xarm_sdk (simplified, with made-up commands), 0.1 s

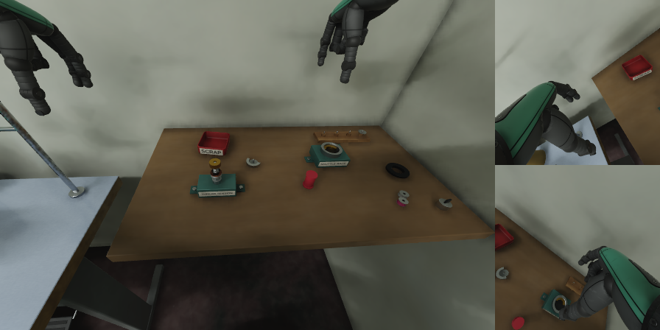R 566 -247 1118, 0 0 -100, 100 0 0, 61, tips 15 -5 124, 16 97 125, 6 44 74, -10 40 67, -21 39 60. L 519 227 1102, 0 0 -100, -100 7 0, 87, tips 15 5 124, 24 -94 126, 6 -99 125, -10 -40 66, -22 -39 59. Base. Camera 178 -13 1230, 72 -13 -68, -15 -99 3
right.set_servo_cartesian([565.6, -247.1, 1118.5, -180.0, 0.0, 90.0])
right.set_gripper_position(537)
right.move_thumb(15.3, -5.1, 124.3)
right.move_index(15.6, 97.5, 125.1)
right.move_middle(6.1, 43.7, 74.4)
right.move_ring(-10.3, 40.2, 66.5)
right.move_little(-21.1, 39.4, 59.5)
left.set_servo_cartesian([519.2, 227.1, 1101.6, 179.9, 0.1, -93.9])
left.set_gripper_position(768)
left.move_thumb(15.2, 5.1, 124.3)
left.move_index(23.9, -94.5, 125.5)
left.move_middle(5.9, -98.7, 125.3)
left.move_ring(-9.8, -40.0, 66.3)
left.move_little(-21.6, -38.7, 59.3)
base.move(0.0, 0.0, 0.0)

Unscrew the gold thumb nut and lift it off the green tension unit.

right.set_servo_cartesian([565.6, -247.0, 1118.5, -180.0, 0.0, 90.0])
right.set_gripper_position(394)
right.move_thumb(15.3, 7.8, 124.2)
right.move_index(15.6, 84.7, 125.1)
right.move_middle(6.3, 43.4, 74.7)
right.move_ring(-10.4, 40.4, 65.9)
right.move_little(-20.7, 39.4, 59.2)
left.set_servo_cartesian([516.2, 203.2, 1091.0, 179.9, 0.0, -108.8])
left.set_gripper_position(593)
left.move_thumb(15.2, -7.2, 124.2)
left.move_index(23.9, -83.9, 125.5)
left.move_middle(5.9, -86.9, 125.3)
left.move_ring(-10.2, -39.9, 66.6)
left.move_little(-21.4, -38.7, 59.1)
base.move(-0.1, 0.1, 0.0)
